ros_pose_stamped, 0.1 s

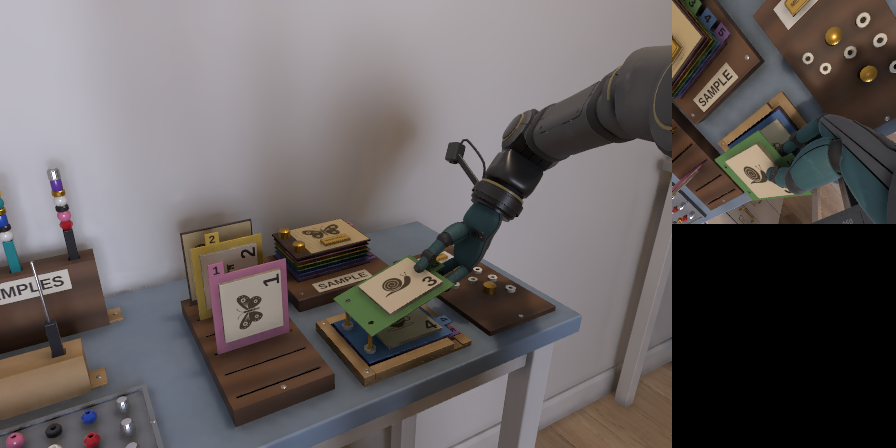R 463 -129 82, 4 97 -25, 3 -25 -97, 3, tips 13 30 104, 17 45 105, 4 45 105. Base. Camera 48 268 399, 77 -50 -40, -55 -84 -2
pose: {position: {x: 0.4627, y: -0.1294, z: 0.0824}, orientation: {x: -0.790, y: 0.002, z: -0.025, w: 0.613}}
gripper: {position: 0.0027}
thumb: {thumb_x: 0.0131, thumb_y: 0.0299, thumb_z: 0.1041}
index: {index_x: 0.0169, index_y: 0.0454, index_z: 0.1049}
middle: {middle_x: 0.0040, middle_y: 0.0451, middle_z: 0.1052}
base: {forward: 0.0000, left: 0.0000, turn_left: 0.000}

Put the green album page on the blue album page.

pose: {position: {x: 0.4625, y: -0.1293, z: 0.0702}, orientation: {x: -0.787, y: 0.001, z: -0.027, w: 0.616}}
gripper: {position: 0.0005}
thumb: {thumb_x: 0.0141, thumb_y: 0.0390, thumb_z: 0.1013}
index: {index_x: 0.0167, index_y: 0.0401, index_z: 0.1028}
middle: {middle_x: 0.0034, middle_y: 0.0418, middle_z: 0.1039}
